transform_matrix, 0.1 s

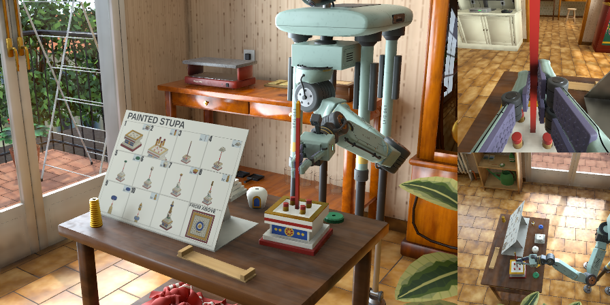R 871 299 182, 97 14 -18, 14 -99 0, 7. Base. Camera 1982 911 606, -77 -57 -29, -59 81 -2
matrix: 0.175 0.143 0.974 0.871 0.021 -0.990 0.141 0.299 0.984 -0.004 -0.176 0.182; gripper: 0.007
base: 0.000 0.000 0.000

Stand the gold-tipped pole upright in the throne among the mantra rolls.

matrix: 0.174 0.143 0.974 0.871 0.023 -0.990 0.141 0.299 0.984 -0.002 -0.176 0.158; gripper: 0.000
